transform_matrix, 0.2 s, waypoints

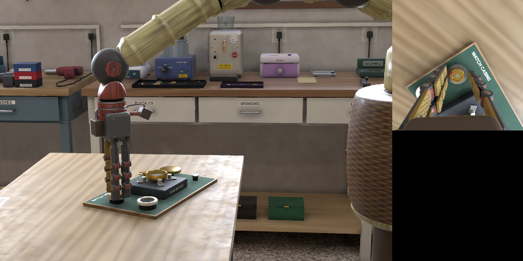R 609 576 46, 0 0 -100, 84 -54 0, 44. Camera -165 1702 492, 44 -87 -23, -90 -44 -2
matrix: 0.541 0.841 0.002 0.609 0.841 -0.541 -0.001 0.576 0.000 0.003 -1.000 0.046; gripper: 0.044

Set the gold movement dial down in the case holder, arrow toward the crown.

matrix: 0.541 0.841 0.001 0.608 0.841 -0.541 -0.002 0.576 -0.001 0.002 -1.000 0.046; gripper: 0.027
